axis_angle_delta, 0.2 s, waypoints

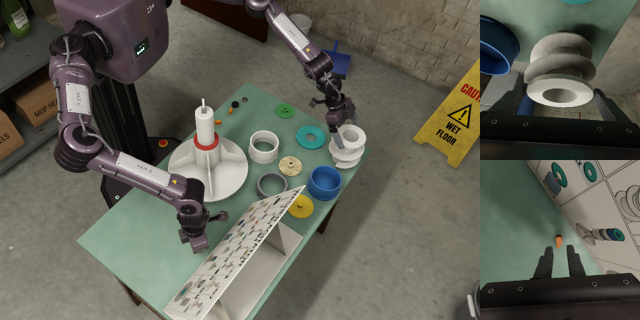R 523 -370 757, 0 0 -100, 78 -62 0, 22. L 785 219 830, 57 -8 -82, 12 99 -1, 110. Base. Camera 856 -755 1915, -26 52 -82, 88 48 2

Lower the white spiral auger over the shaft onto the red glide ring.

right position: 0.0 0.0 0.0; rotation: 0.42 -0.10 -0.90 0.7
left position: 0.9 -0.1 0.1; rotation: 0.88 0.17 0.45 0.6
base: 0.0 0.0 0.0
